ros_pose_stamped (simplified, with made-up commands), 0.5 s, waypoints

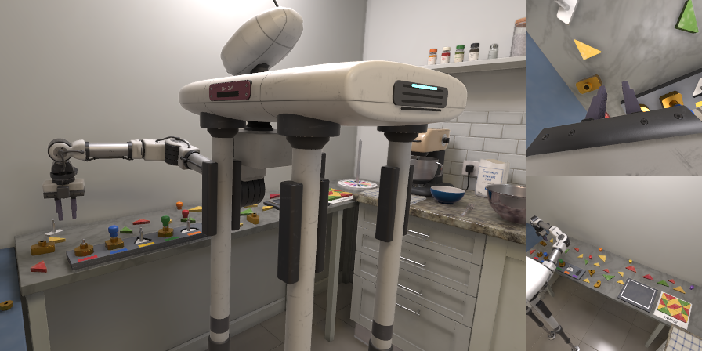R 688 397 973, 10 -2 -99, -23 -97 0, 28. Base. Camera -514 539 1320, 76 -62 -19, -63 -78 2
pose: {position: {x: 0.6883, y: 0.3968, z: 0.9732}, orientation: {x: 0.992, y: -0.118, z: 0.052, w: 0.005}}
gripper: {position: 0.0278}
base: {forward: 0.0000, left: 0.0000, turn_left: 0.000}

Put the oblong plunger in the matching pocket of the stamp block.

pose: {position: {x: 0.8659, y: 0.4229, z: 0.9338}, orientation: {x: 0.982, y: 0.140, z: 0.128, w: -0.022}}
base: {forward: -0.0002, left: -0.0001, turn_left: 0.000}
